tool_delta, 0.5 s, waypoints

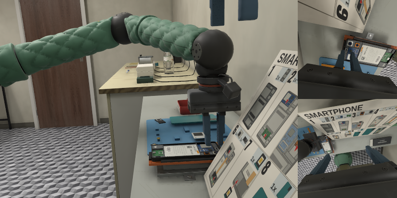R 114 -28 381, 0 100 0, 4 0 -100, 110. L 139 236 585, 1 100 0, -100 1 2, 18. Camera 1147, -1 22 98, 100 6 0

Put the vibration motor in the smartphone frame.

R499500499 L351627499499500497501
